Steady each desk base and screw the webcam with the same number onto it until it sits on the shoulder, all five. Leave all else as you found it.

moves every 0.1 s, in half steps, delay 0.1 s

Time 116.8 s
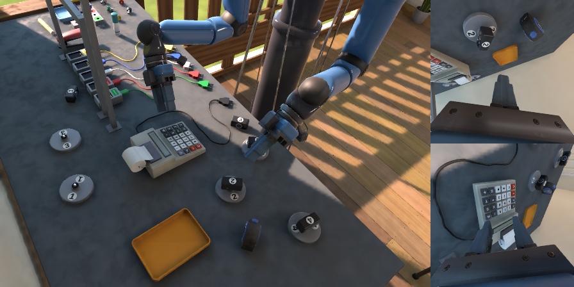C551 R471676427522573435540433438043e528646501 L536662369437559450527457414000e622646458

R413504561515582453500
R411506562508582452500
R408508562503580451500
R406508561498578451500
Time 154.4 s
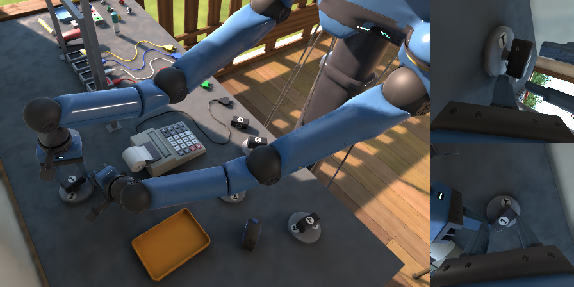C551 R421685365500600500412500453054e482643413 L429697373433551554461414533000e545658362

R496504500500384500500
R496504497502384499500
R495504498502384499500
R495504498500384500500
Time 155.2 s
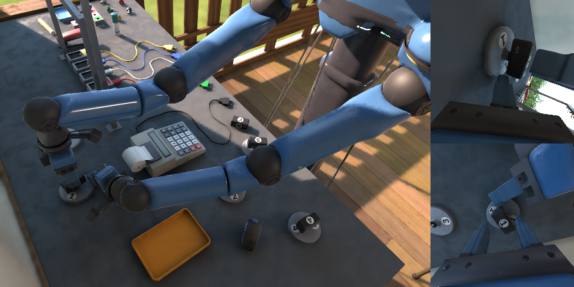C551 R421686365500600500566500425054e482643413 L429697373433551554461414533000e545658362

R495502498500384500500
R495504498502384499500
R496504497502384499500
R496504497500384500500
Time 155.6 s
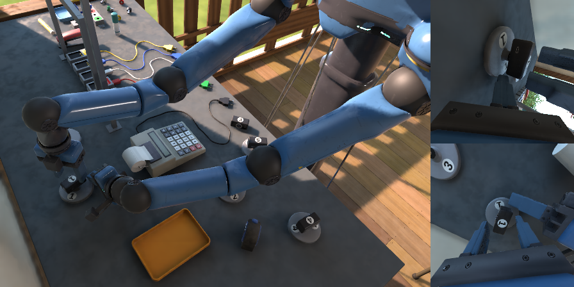C551 R421686365500600500600500505054e482642413 L429697373433551554461414533000e545658362

R497504499500384500500
R497504499500384500500
R496504497502384499500
R496504497502382499500
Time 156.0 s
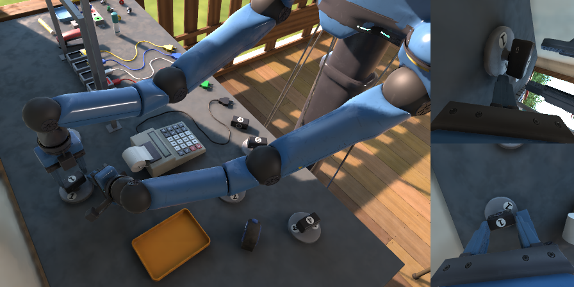C551 R421686365500600500558500582054e482643413 L429697373433551554461414533000e545658362

R496504497500384500500
R497508499500384500500
R496516500500396500500
R495532498500438500500
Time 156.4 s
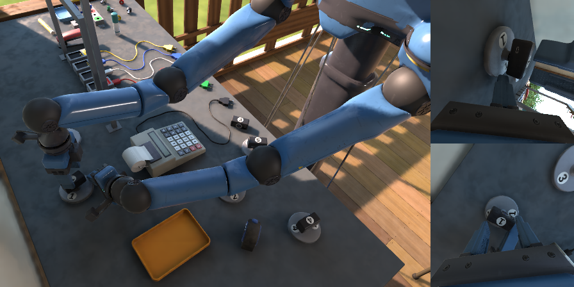C551 R421686365499600500473500596054e482644413 L429697373433551554461414533000e545658362

R497542499502480499460
R497530499500498500460
R496512497499500498460
hold
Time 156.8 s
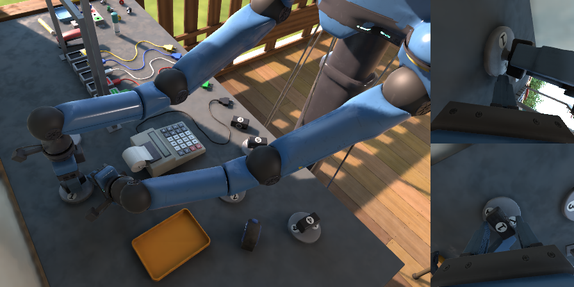C551 R421692365499600500456500590054e483645413 L429697373433551554461414533000e545658362

R495502498
R496502497500502500460
hold
hold
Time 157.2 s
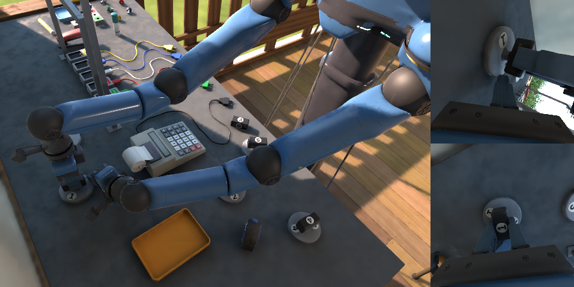C551 R421692364500600500457500590028e483645413 L429697373433551554461414533000e545658362

hold
hold
R498502501500550500500
R500502500500600500500
R500502500502614499500
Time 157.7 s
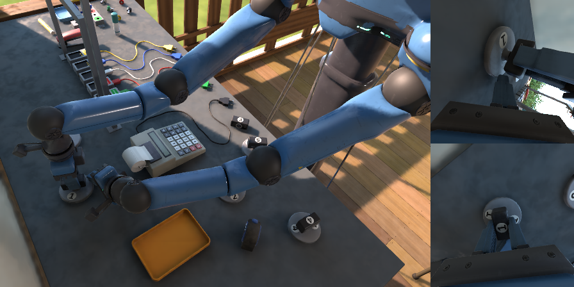C551 R421692364499600499504501600028e483646414 L429697373433551554461414533000e545658362

R499502498502616499500
R497502499501618497500
R498502501501618497500
R498502501503618496500
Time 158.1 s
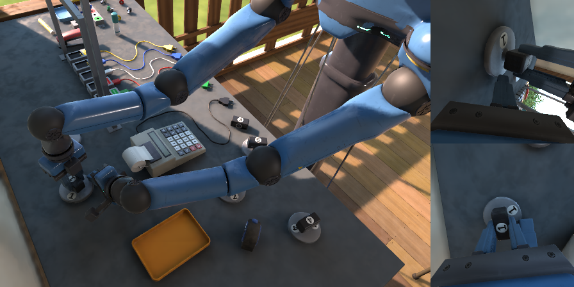C551 R421692363499600499580502559028e483645413 L429697373433551554461414533000e545658362

R496502502503618496500
R497502504501618497500
R497502504501618497500
R497502504503618496500
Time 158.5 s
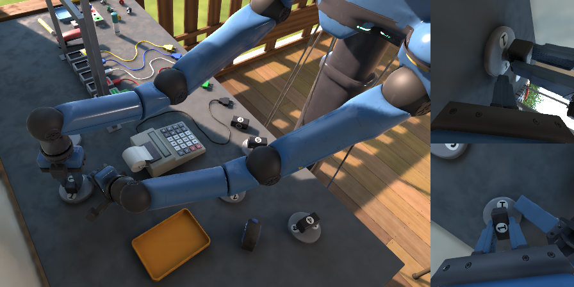C551 R420692363498600499599501485028e483644413 L429697373433551554461414533000e545658362

R498502505503618496500
R498502505501616497500
R498502505501616497500
R501502506501618497500
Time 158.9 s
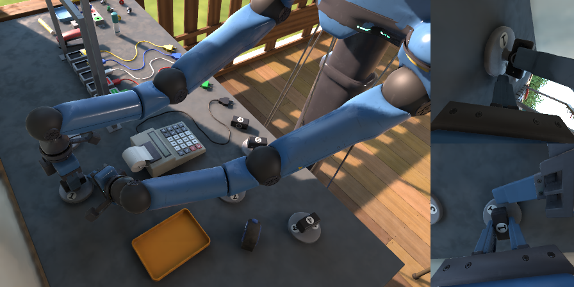C551 R420692364498600499550500413028e482644413 L429697373433551554461414533000e545658362

R501502506501618497500
R501504506500618496500
R503504505502618495500
R503504505503618496500
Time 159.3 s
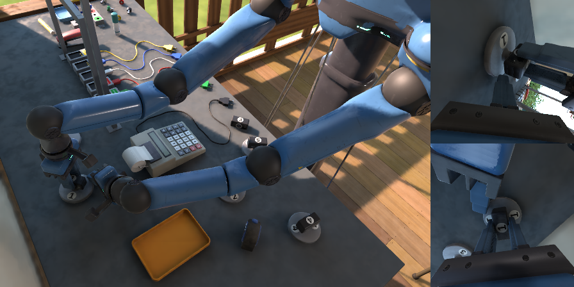C551 R420692365499600499462499407028e482645414 L429697373433551554461414533000e545658362

R505502504501616497500
R504502503501616497500
R504504503501618497500
R504504503501618497500
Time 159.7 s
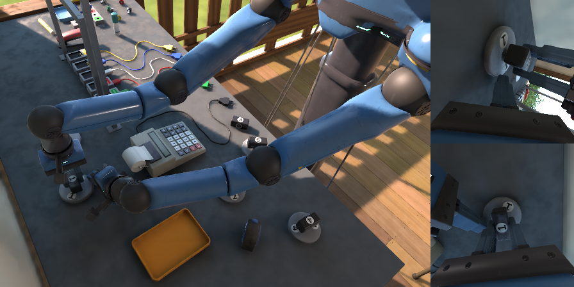C551 R420692365499600499404499472028e483646414 L429697373433551554461414533000e545658362

R503502501501618497500
R503504501501618497500
R503502501501608497500
R503502501501568497500
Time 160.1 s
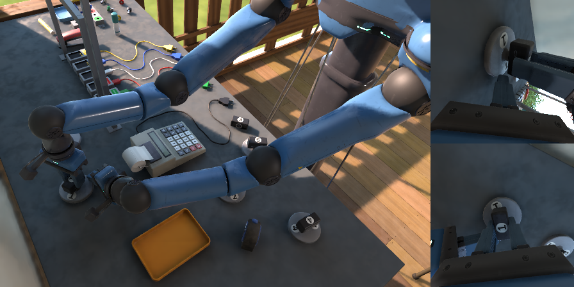C551 R421692365499600499417500555028e483647414 L429697373433551554461414533000e545658362

hold
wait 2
R497502499500500500500
hold
hold
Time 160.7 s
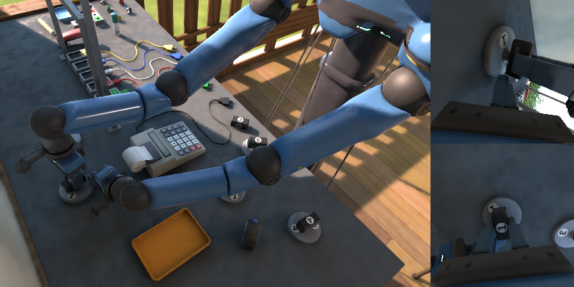C551 R421692365499600499423500563028e483647414 L429697373433551554461414533000e545658362

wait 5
R497504499500500500526
hold
hold
hold
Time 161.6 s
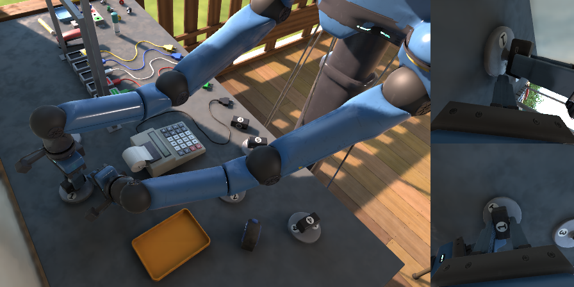C551 R421692365498600499423500563046e483647414 L429697373433551554461414533000e545658362

hold
hold
R495498498502490499500
R496476497504446498500
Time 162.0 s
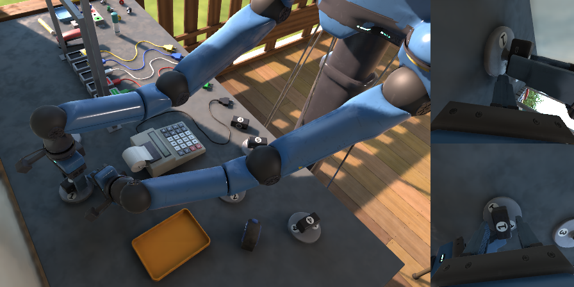C551 R421692365499600499421499561054e483647414 L429697373433551554461414533000e545658362

R496460497504402498500
R496474497502386499500
R496496500502384499500
R496506500502384499500
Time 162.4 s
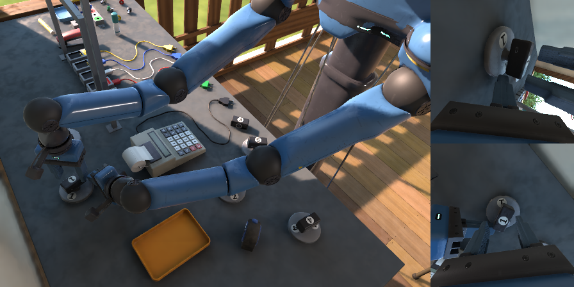C551 R421686365499600500401499484054e482644413 L429697373433551554461414533000e545658362

R495504498501384497500
R495502498499384498500
R496504500500384500500
R497504499500384500500
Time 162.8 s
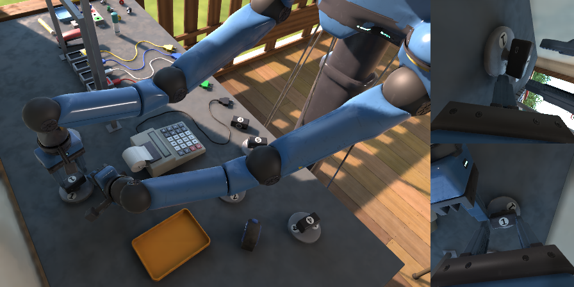C551 R421686365500600500451500413054e482643413 L429697373433551554461414533000e545658362

R496504497502384499500
R495504498502384499500
R495504498500384500500
R495504498500384500500
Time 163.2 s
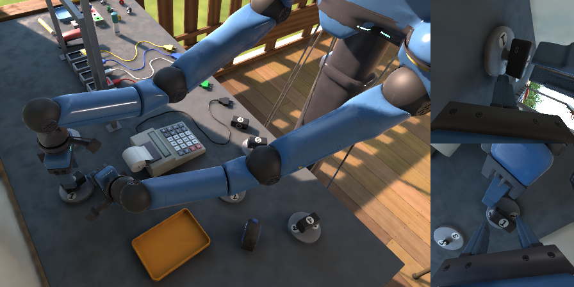C551 R421686365500600500538500408054e482643413 L429697373433551554461414533000e545658362

R497504499502384499500
R496502497502384499500
R496504497500384500500
R496504497500384500500
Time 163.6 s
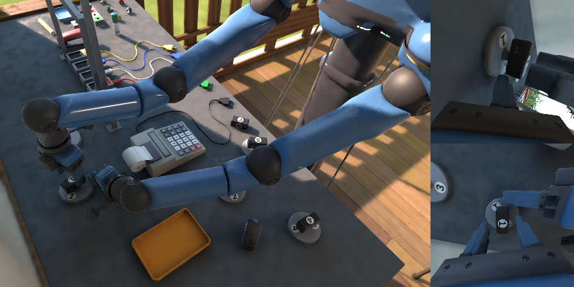C551 R421686365499600500596500473054e482643413 L429697373433551554461414533000e545658362

R495504498502384499500
R496504497502384499500
R497502499500384500500
R497502499500384500500
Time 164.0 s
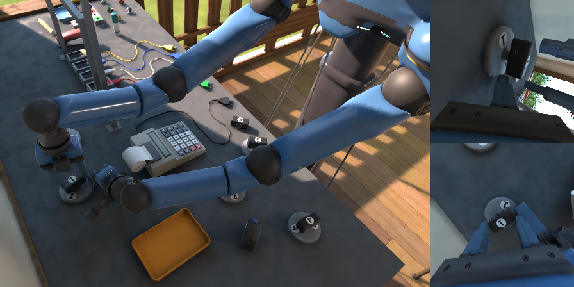C551 R421686365500600500581500558054e482643413 L429697373433551554461414533000e545658362

R496504497500384500500
R496504497500384500500
R497506499502384499500
R497508499502384499500
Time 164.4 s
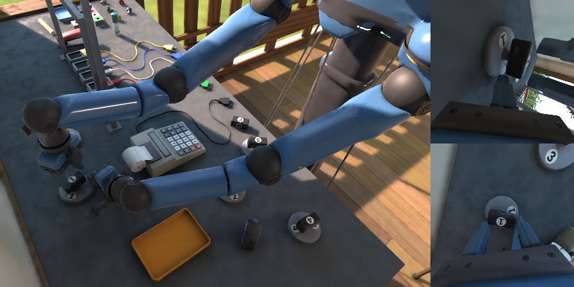C551 R421686365500600500505500600054e482643413 L429697373433551554461414533000e545658362

R496514497500396500500
R496532497500438500500
R496542500500480500460
R496530500500498500460
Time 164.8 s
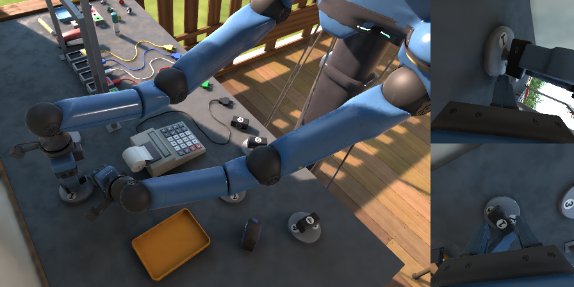C551 R421691365499600500456500590054e483645413 L429697373433551554461414533000e545658362

R495512498499500498460
R496504497499500498460
R497502499500502500464
hold
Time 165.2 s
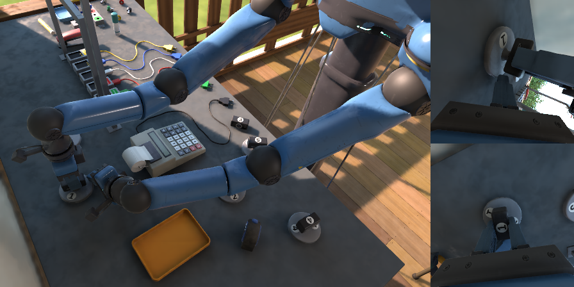C551 R421692364500600500457500590029e483645413 L429697373433551554461414533000e545658362

hold
hold
R498502501502516499500
R501502502502534499500
R500502500500562500500
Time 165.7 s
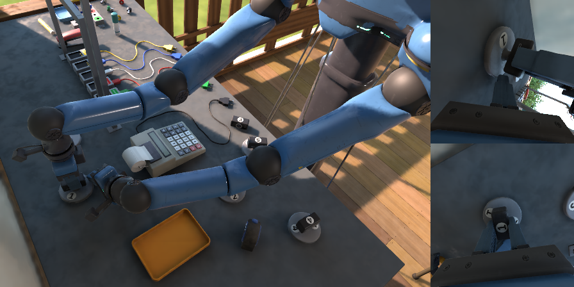C551 R421692364500600500465500594028e483646413 L429697373433551554461414533000e545659362

R500502500502588499500
R500502500501598497500
R499502498501598497500
R497502499501598497500
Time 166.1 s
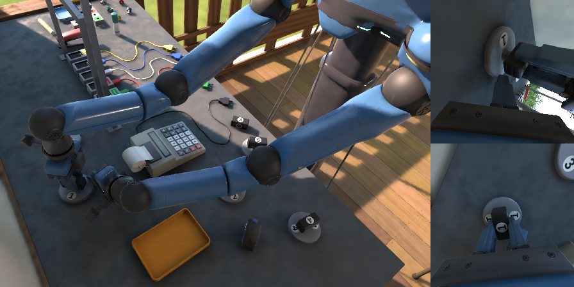C551 R421692364499600499537501593028e483646413 L429697373433551554461414533000e545658362

R498502501501600497500
R498502501501600497500
R498502501501600497500
R496502502503600496500
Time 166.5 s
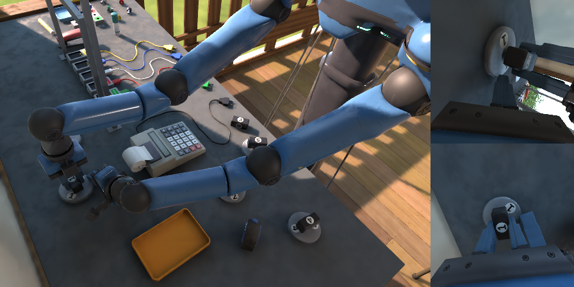C551 R421692363499600499587502550028e483645413 L429697373433551554461414533000e545658362

R496504502503600496500
R497502504501600497500
R497502504501598497500
R498502505503598496500
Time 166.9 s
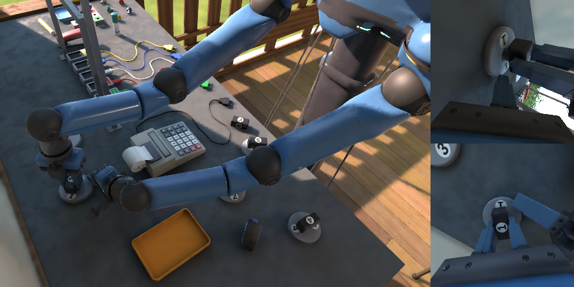C551 R420692363499600499597501476028e482644413 L429697373433551554461414533000e545658362

R498504505503600496500
R498502505501600497500
R501502506501600497500
R501504506503600496500
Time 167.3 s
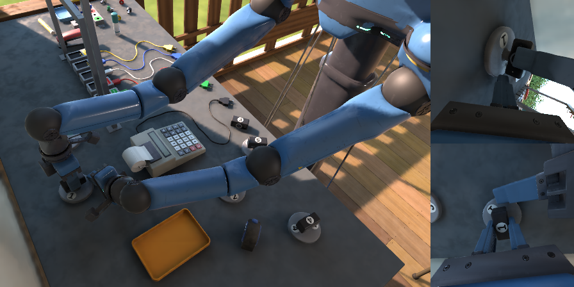C551 R419692364499600499554500416028e482644413 L429697373433551554461414533000e545658362

R501504506503600496500
R503504505503600496500
R503504505501598497500
R503502505501598497500
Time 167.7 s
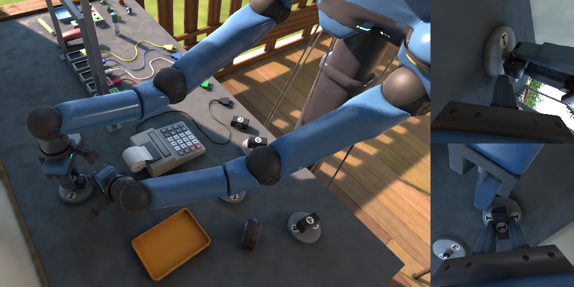C551 R419692365499600499481499402028e482645414 L429697373433551554461414533000e545658362

R503504505503596496500
R502504504503576496500
R504502503501556497500
R504502503501548497500
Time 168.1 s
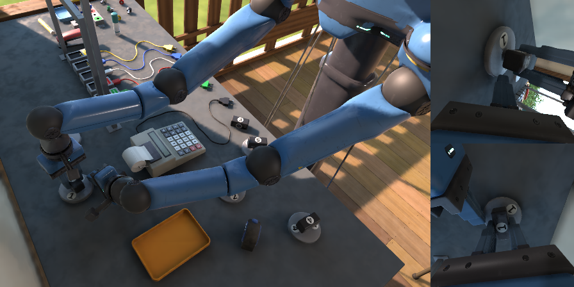C551 R420693365499600499427499432028e483646414 L429697373433551554461414533000e545658362

R504502503503548496500
R504502503503548496500
R503502501501544497500
R503502501501528497500
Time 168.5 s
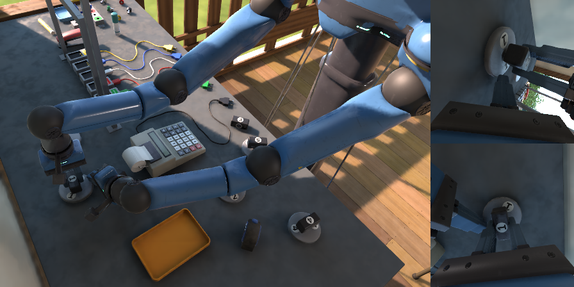C551 R420692366499600500408499461028e483646414 L429697373433551554461414533000e545658362

R498502496500492500500 L497502499500500500500
hold
hold
hold
